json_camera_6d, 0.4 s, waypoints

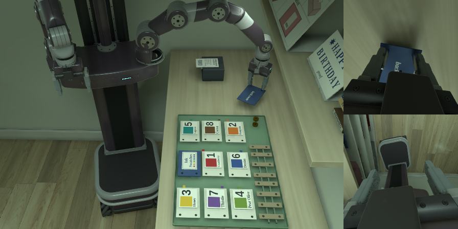R -361 -93 1298, 3 73 69, -98 14 -11, 94. L 408 -146 1672, 2 73 69, 82 38 -42, 62. Base. Camera 1122, -3 -73 -69
{"right": {"position": [-0.361, -0.093, 1.298], "rotation": [0.174, 0.673, -0.719, -0.984, 0.138, -0.110], "gripper": 0.094}, "left": {"position": [0.408, -0.146, 1.672], "rotation": [0.569, -0.571, 0.592, 0.822, 0.380, -0.423], "gripper": 0.062}, "base": [0.000, 0.000, 0.000]}

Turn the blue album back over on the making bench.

{"right": {"position": [-0.362, -0.093, 1.298], "rotation": [0.174, 0.673, -0.719, -0.984, 0.139, -0.109], "gripper": 0.094}, "left": {"position": [0.379, -0.125, 1.648], "rotation": [0.980, -0.146, 0.134, 0.198, 0.671, -0.715], "gripper": 0.051}, "base": [0.000, 0.000, -0.001]}
